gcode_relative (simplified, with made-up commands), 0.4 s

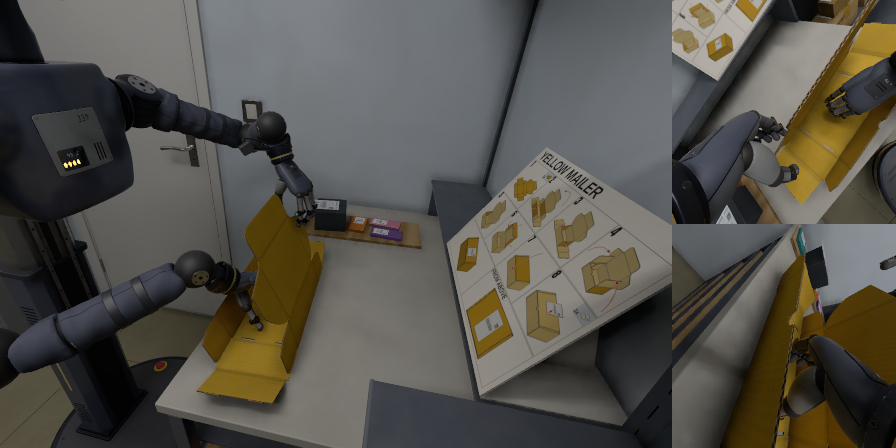R 495 15 18, 51 -5 -86, 15 99 3, 76, tips 15 1 125, 21 93 125, 4 92 125, -12 92 122, -28 94 107. L 483 194 191, -22 8 -97, -92 31 23, 51, tips 16 -21 125, 21 -88 127, 4 -87 125, -12 -91 122, -27 -91 108. Base. Camera 746 -518 564, -16 87 -47, 98 21 4

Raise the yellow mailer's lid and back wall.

T1 G91 G1 X0.0 Y0.0 Z0.0 A0.0 B0.0 C0.0 S61.1
T1 M100 (index) -0.2 -1.6 0.3
T2 G91 G1 X13.6 Y-1.0 Z-0.8 A0.2 B-0.1 C0.3 S57.8
T2 M100 (thumb) 0.4 -4.2 -0.3
T2 M100 (index) -0.2 5.0 0.3
T2 M100 (middle) 0.0 1.0 0.0
T2 M100 (ring) 0.0 8.3 0.0
T2 M100 (little) -0.2 7.4 0.1
